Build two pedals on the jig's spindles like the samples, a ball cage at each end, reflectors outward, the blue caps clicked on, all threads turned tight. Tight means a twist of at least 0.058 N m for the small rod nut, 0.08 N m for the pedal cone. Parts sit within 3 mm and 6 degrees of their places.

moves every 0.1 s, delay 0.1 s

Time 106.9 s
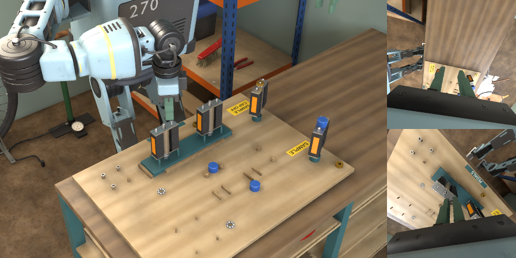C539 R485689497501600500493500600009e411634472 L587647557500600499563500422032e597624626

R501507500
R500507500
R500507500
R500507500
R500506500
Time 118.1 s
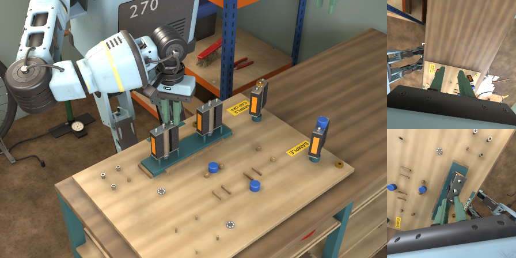C539 R486693497500600500402500519015e413650475 L587647557500600499563500422032e597625626

R500493499500444500500
R500496500500442500500
R500498500500442500500e499492498
R500499500500442500500
R500500500500442500500
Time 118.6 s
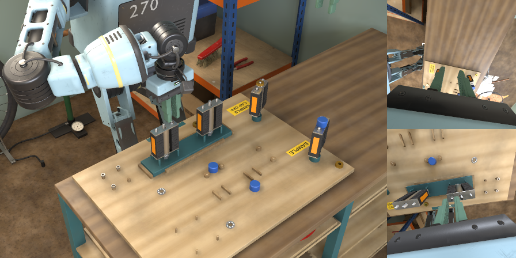C539 R486690497501600500433501425015e413647474 L587647557500600499563500422032e597625626

R500500500500442500500
R500500500500443500500
R500500500500443500500e500493498
R500500500500442500500
R500500500500442500500
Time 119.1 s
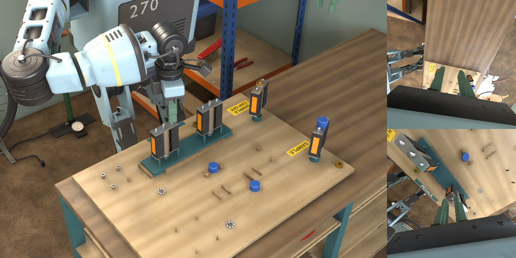C539 R486690497501600500533500406015e412644473 L587647557499600500563500422032e597625626

R500500500500442500500
R500500500500442500500
R500500500500442500500
R500500500500442500500e500493499
R500501500500442500500
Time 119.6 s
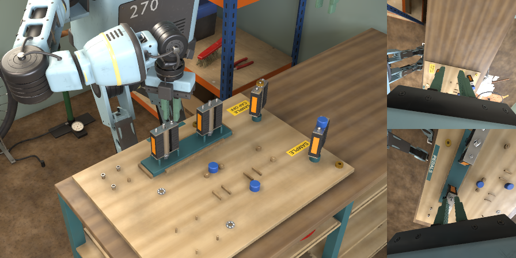C539 R486690497500600501598500483015e413642472 L587647557500600499563500422032e597625626

R500501499500442499500
R500503500500442499500
R500505500499443500500
R500506500499442500500
R500507500500442500500e499497500
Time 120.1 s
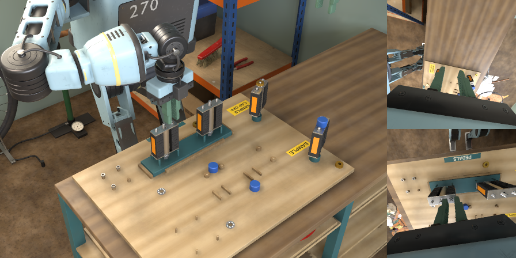C539 R486692497500600500563500578015e412641472 L587647557500600499563500422032e597625626

R500506500500447500500e499496500
R500503500500459500500e500497499
R500501500500472500485
hold
R500499500500497500500
